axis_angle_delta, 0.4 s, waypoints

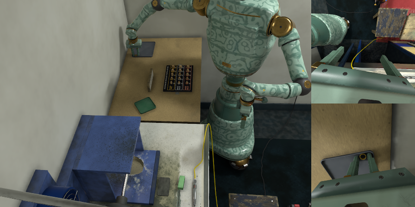R 200 -727 16, -1 0 -100, 55 -83 0, 26. L 415 262 139, 0 0 -100, 93 37 0, 110. Base. Camera 1426 641 1358, -49 -49 -72, -63 77 -10

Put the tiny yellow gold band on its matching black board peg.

right position: 0.0 0.0 0.0; gripper: 0.0
left position: 0.0 0.0 0.0
base: 0.0 0.0 0.0
